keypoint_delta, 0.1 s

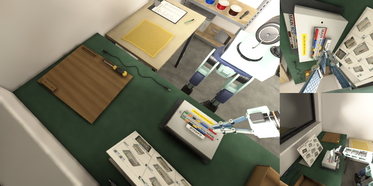R 376 577 106, -63 78 -2, -17 -16 -97, 7. Base. Camera 755, 5 91 42, 100 -6 0

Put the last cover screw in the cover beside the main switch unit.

R544524465469465526470471540 B500500500
